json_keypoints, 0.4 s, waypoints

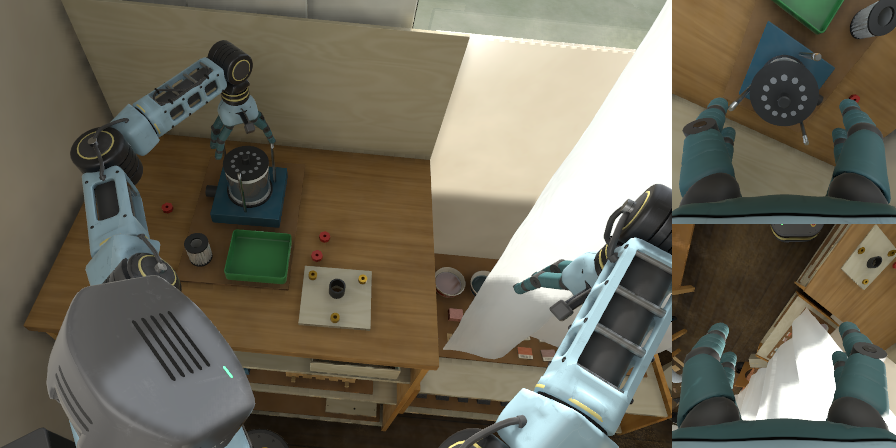R 560 -109 475, 0 0 -100, 0 100 0, 112, tips 19 -66 131, 19 66 131, -19 66 131, -19 -66 131. L 389 621 235, 0 0 -100, -100 8 0, 112, tips 18 66 131, 19 -67 131, -19 -66 131, -19 66 131. Base. Camera 137 -150 1052, 33 46 -82, 86 -51 5
{"right": {"points": [560.0, -108.4, 594.9, 559.7, -174.4, 475.0, 559.9, -42.7, 474.8], "thumb": [18.6, -65.8, 131.2], "index": [18.6, 65.7, 131.2], "middle": [-18.6, 65.7, 131.2], "ring": [-18.6, -65.7, 131.2]}, "left": {"points": [388.6, 620.9, 355.4, 323.1, 626.2, 235.4, 454.3, 615.1, 235.5], "thumb": [18.4, 66.3, 131.2], "index": [18.6, -66.6, 131.3], "middle": [-18.6, -66.1, 131.0], "ring": [-18.6, 66.3, 131.1]}, "base": [0.0, 0.0, 0.000]}

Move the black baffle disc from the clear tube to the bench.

{"right": {"points": [559.8, -108.3, 594.9, 559.7, -174.3, 474.9, 559.8, -42.6, 474.9]}, "left": {"points": [388.1, 620.3, 284.6, 322.5, 625.7, 164.6, 453.8, 614.7, 164.6], "thumb": [18.4, 66.2, 131.2], "index": [18.6, -66.5, 131.3], "middle": [-18.6, -66.5, 130.8], "ring": [-18.6, 66.5, 130.9]}}
